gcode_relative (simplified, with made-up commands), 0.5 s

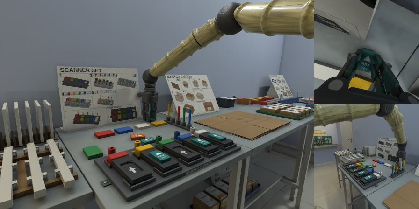R 955 -354 25, 0 0 -100, -4 -100 0, 35. Base. Camera 187 332 297, 71 -68 -19, -69 -72 2

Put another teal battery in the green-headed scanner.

G91 G1 X-12.7 Y6.5 Z27.8 A0.0 B0.0 C0.0 S25.4
